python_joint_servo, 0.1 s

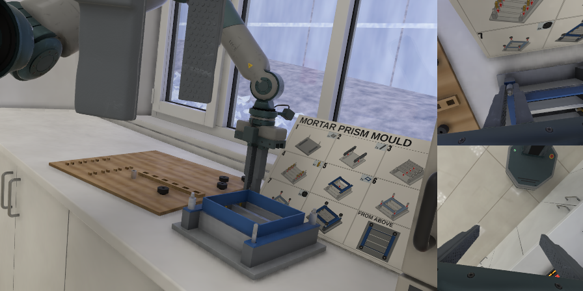R joints 116 38 -85 111 -63 101 -103, 496 -164 347, 0 0 -100, 0 100 0, 128. L joints -33 130 -8 104 -57 43 63, 491 562 80, 0 0 -100, 82 -58 0, 14. Torso joints 741. Base. Camera 575 -384 361, -19 96 -19, 97 21 13
right.servo_j([2.028, 0.662, -1.484, 1.943, -1.095, 1.769, -1.796])
right.gripper.move(0.128)
left.servo_j([-0.571, 2.262, -0.132, 1.815, -0.991, 0.745, 1.107])
left.gripper.move(0.014)
torso.move(0.741)
base.move(0.000, 0.000, 0.000)

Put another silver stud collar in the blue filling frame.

left.servo_j([-0.571, 2.264, -0.135, 1.818, -0.995, 0.738, 1.111])
left.gripper.move(0.000)
